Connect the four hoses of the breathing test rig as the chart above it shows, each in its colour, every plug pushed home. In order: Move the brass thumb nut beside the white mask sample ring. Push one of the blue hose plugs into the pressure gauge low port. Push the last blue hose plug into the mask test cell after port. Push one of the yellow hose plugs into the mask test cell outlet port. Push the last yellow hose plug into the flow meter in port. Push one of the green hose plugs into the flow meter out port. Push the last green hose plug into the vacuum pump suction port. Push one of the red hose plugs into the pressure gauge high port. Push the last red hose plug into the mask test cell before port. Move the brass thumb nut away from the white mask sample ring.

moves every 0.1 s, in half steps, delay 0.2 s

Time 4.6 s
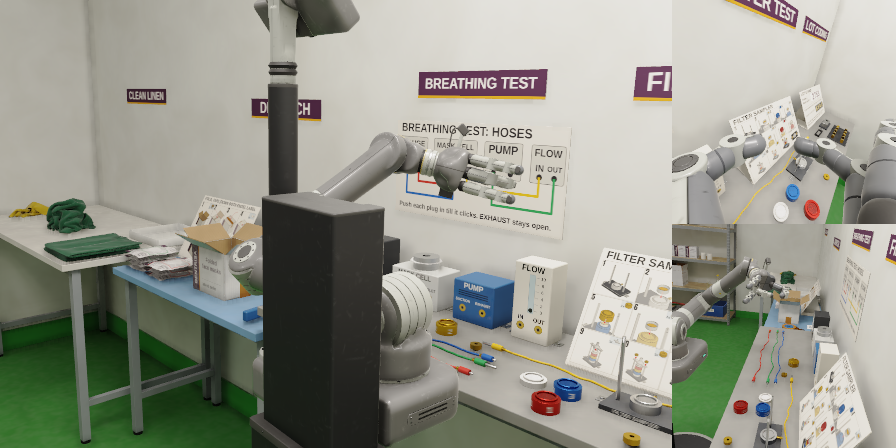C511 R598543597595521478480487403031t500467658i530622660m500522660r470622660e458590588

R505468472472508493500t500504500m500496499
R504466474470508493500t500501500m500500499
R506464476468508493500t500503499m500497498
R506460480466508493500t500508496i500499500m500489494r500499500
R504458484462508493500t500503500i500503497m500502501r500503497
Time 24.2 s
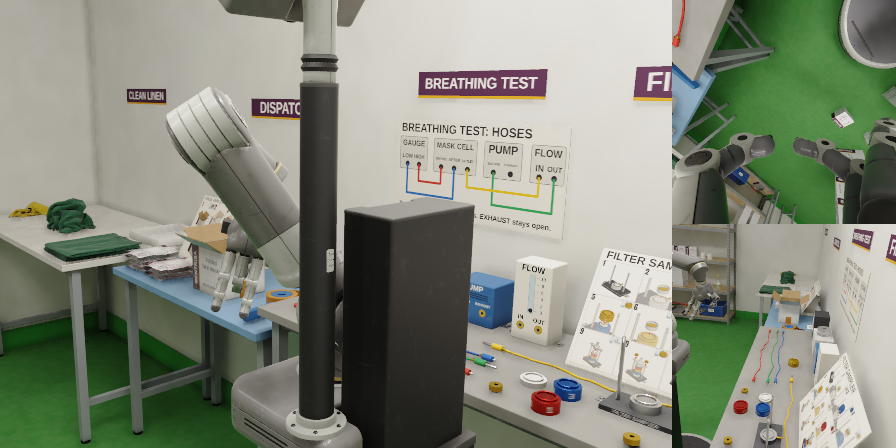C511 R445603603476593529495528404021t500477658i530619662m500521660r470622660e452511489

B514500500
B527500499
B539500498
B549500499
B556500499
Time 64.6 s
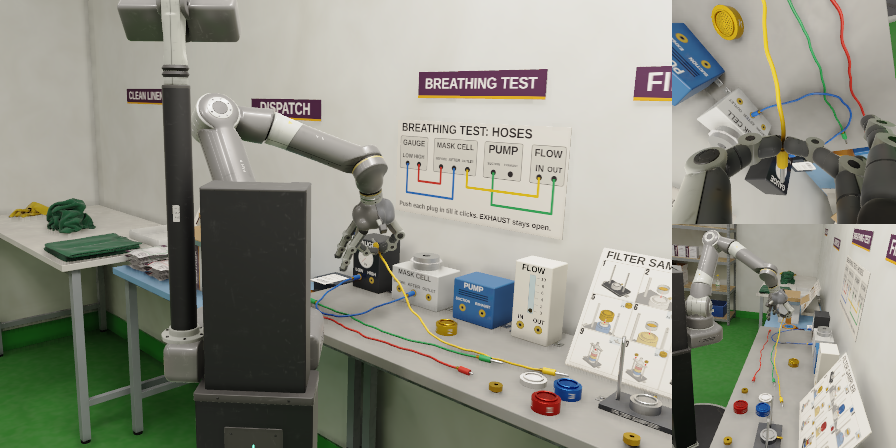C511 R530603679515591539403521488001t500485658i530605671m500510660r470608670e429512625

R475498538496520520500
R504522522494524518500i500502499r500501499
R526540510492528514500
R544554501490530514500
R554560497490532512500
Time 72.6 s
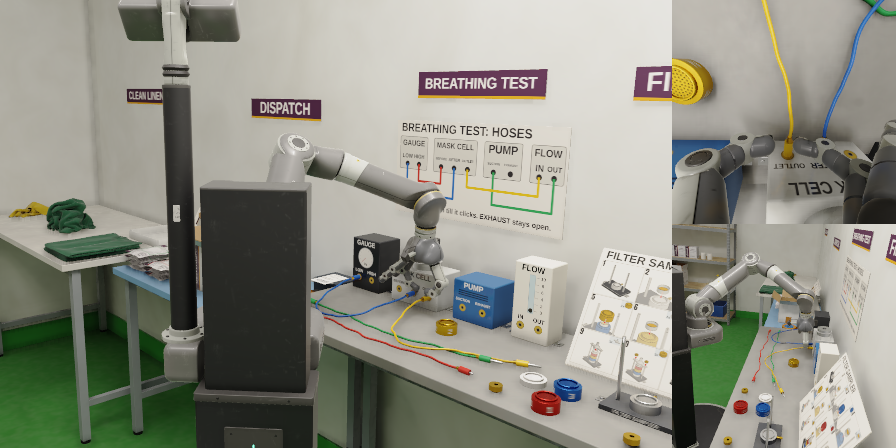C511 R564635691501599516430490571021t500477658i530625657m500521660r470624657e471535661

R533488429518526480500e480478484
R535490423516528482500e490482486
R538492421514528484500e498486490
R544494415510530486500e508492492
R546496411508532488500e518496494
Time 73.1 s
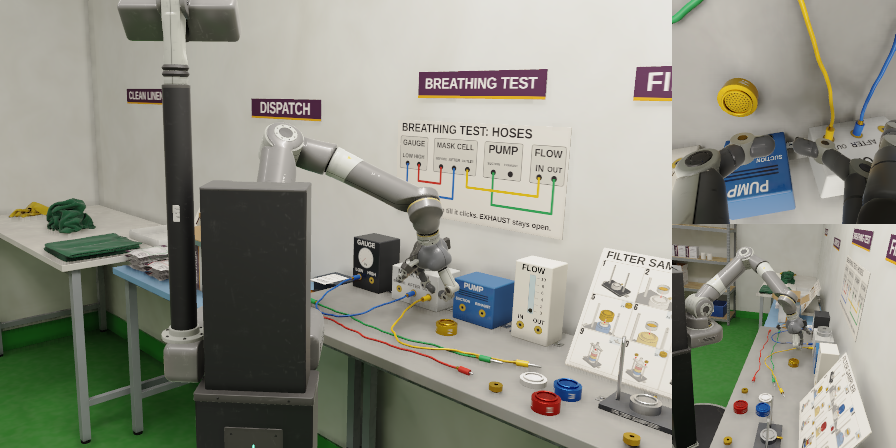C511 R573630672523593529447487584021t500477658i530625657m500521660r470624657e465529656

R546498409506534494500e528498499
R548500411504534500500e540502501
R548502413500534506500e550508503
R548502413496534510500
R548504415494532514500
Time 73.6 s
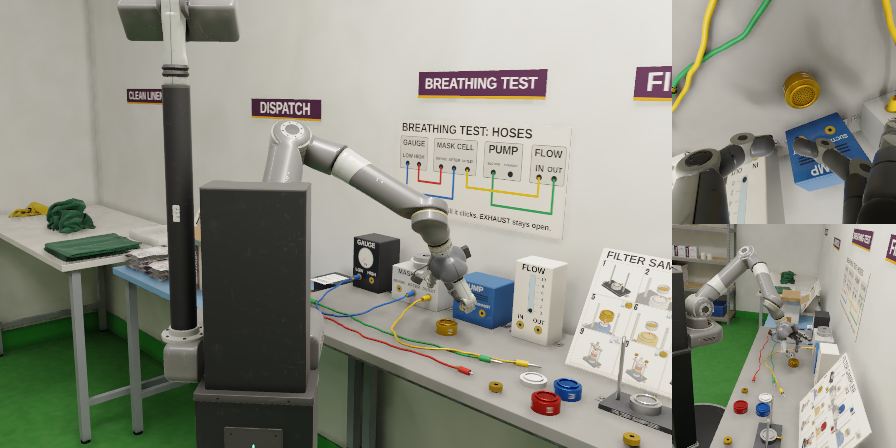C511 R584629650538588528471483594021t500477658i530625657m500521660r470624657e472527655

R546508419494530518500
R543512425492528522500
R541514431492526526500
R539516435492524526500e590536490
R537516435492524526500
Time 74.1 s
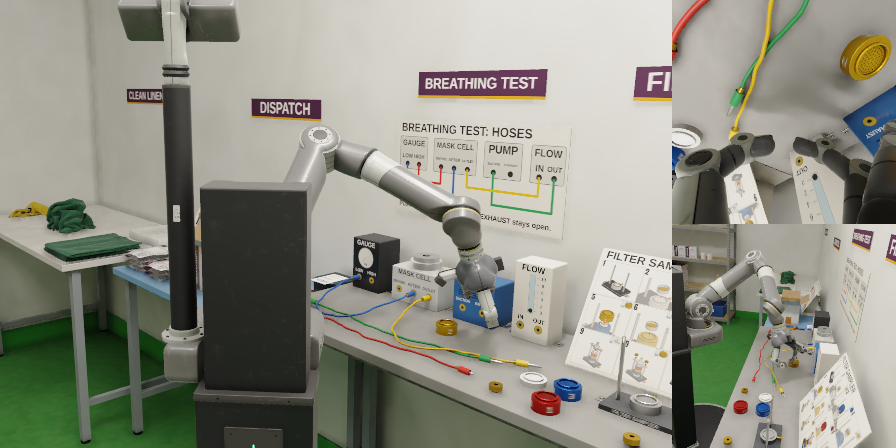C511 R598631624531594511506486599021t500477658i530625657m500521660r470624657e492531653

R531518445494522524500
R527514453494518520500
R519508466496512514500
R510506480498508508500
R506502490
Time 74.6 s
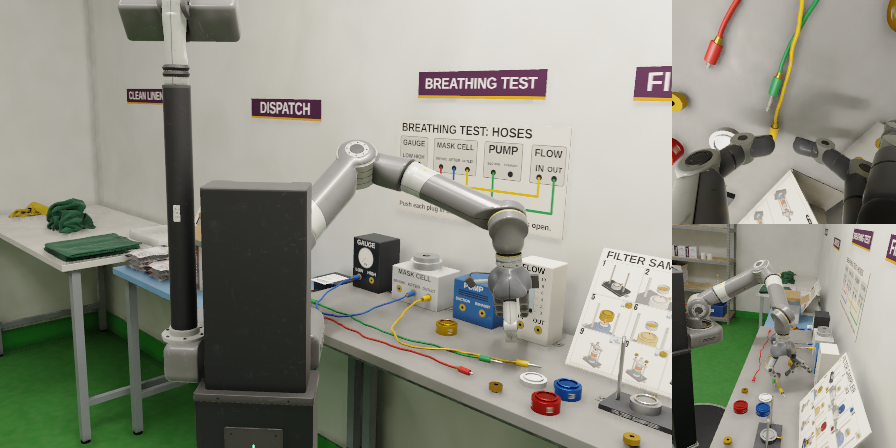C511 R607636608509600500529497596021t500477658i530625657m500521660r470624657e515540648

hold
R500500502500500500500
hold
R500500500
hold
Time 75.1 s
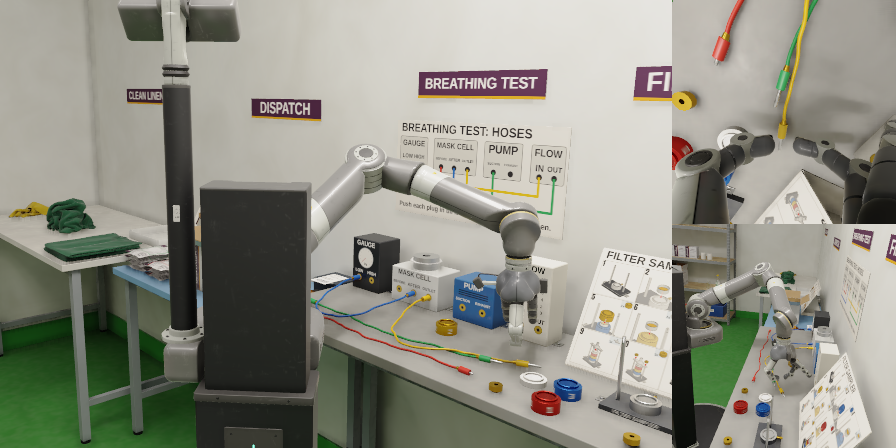C511 R608637605505600499532499595021t500477658i530625657m500521660r470624657e519541646

hold
R500510502
R498522502500498500500
R496536502
R496542504
R498540504
R498532502
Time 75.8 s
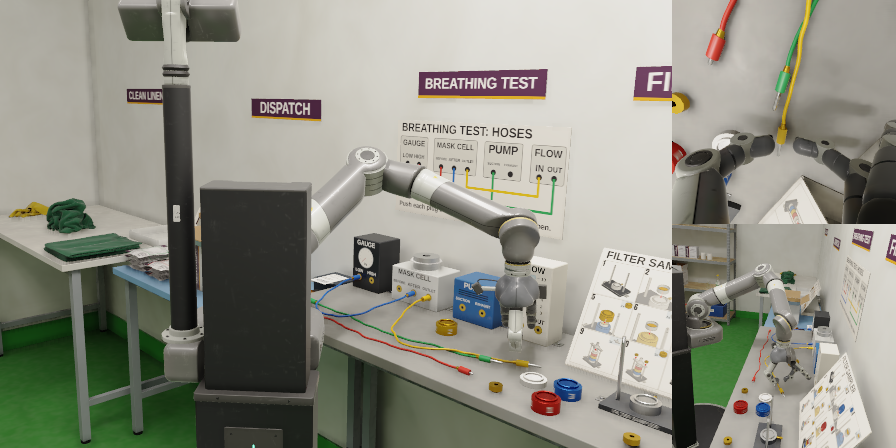C511 R608640605505600499531499595021t500477658i530625657m500521660r470624657e520543647

R498526500
R500520498
R500516500
R500510500
R500504500
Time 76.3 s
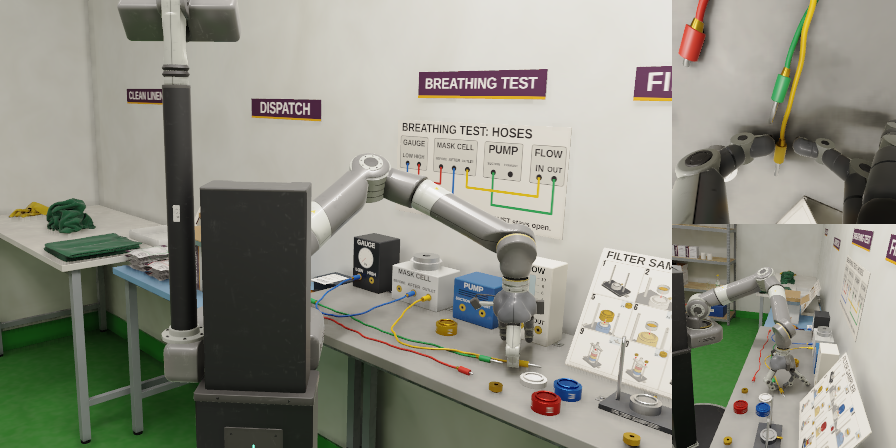C511 R607650606505600499531499595021t500477658i530625657m500521660r470624657e521547648

hold
Rt500504500m500496500
Rt500505500m500495500
Rm500495500
Rt500504500m500495500
Rt500503500m500495500
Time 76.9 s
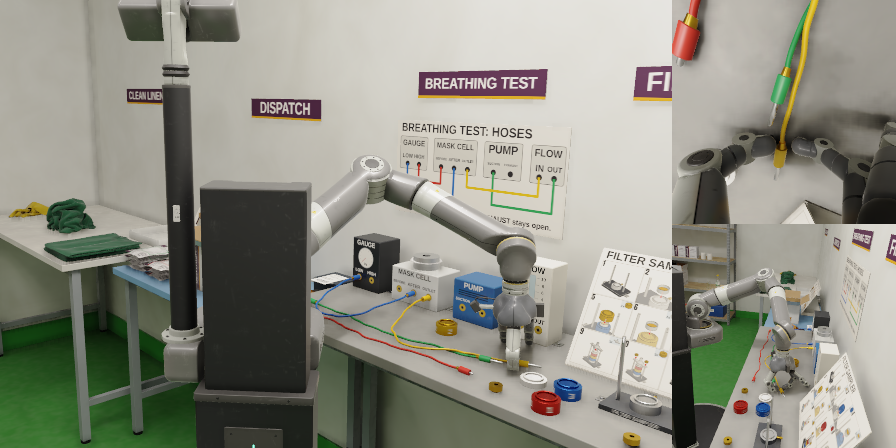C511 R608652606505600499531499595018t500478658i530625657m500519660r470624657e522548648

Rt500503500m500495500
Rt500504500m500495500
Rt500500499m500499499
Rt500501498i500498502m500497497r500497502
Rt500504497i500494505m500493496r500493506
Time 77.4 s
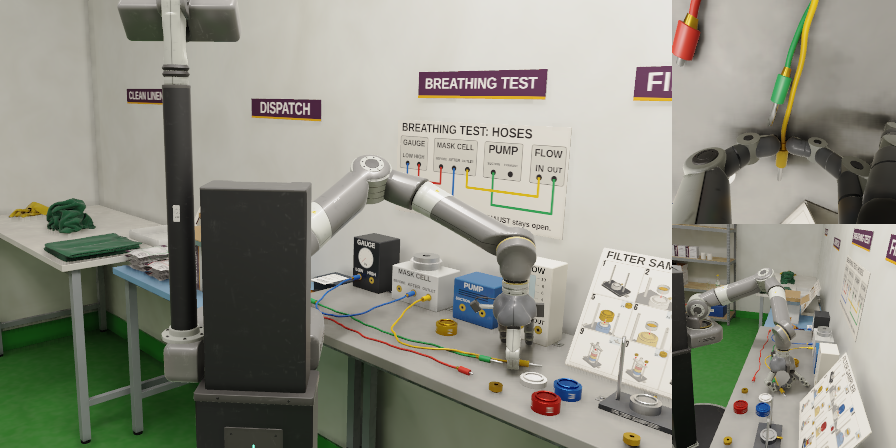C511 R608651606505600499531499595006t500483658i530625657m500513660r470624657e522548648

Rt500505498i500491507m500492497r500492506
Ri500492507r500492506
Ri500492506r500492506
Rt500503499i500492506m500495498r500492505
Rt500504498i500492506r500492505
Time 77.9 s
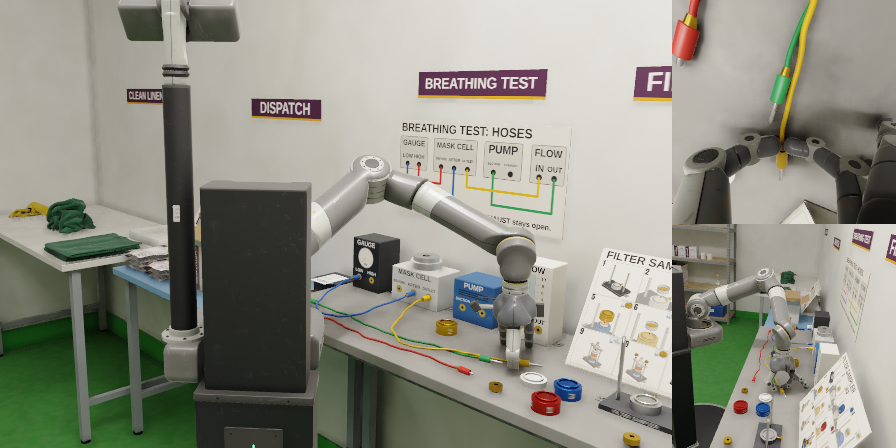C511 R608651606505600499531499595002t500484658i530619662m500510659r470616664e522548648

Rt500505497i500492506m500493496r500492505
R500498498t500507496i500492506m500489494r500492505
R500490498498498500500r500492505
R500478500t500507496i500493505r500492505
R498466504500496502500t500506497m500491495r500492504
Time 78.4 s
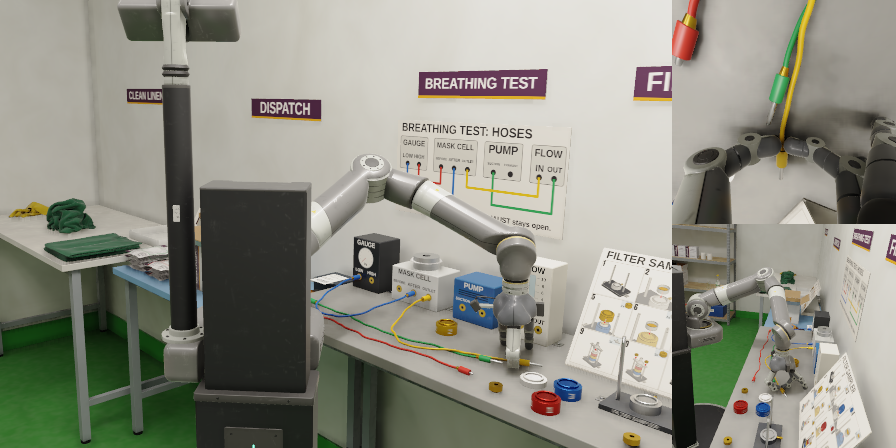C511 R608651606505600501531498595002t500485658i530615665m500510660r470610668e522547648

R498456510500488500500t500504498m500494497r500491504
R498454514500482500500m500495498r500494503
R496458522502474500500i500501499
R498464526502468500500t500505498m500493497
R497472528502464500500t500506497i500499500m500492495
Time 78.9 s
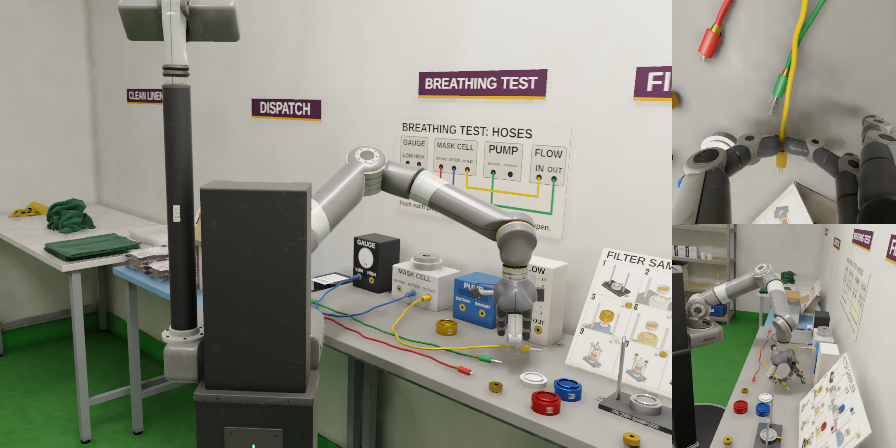C511 R607641608505600501523498597002t500485658i530607671m500510660r470596675e518542647

R495480530504462500500t500507497i500497502m500491495r500499500e490488498
R495488530504462500500t500507496i500495503m500489494
R495492530502462500500t500508496i500495503
R495498530504462502500i500498501
R495502530504464502500i500498501m500488494
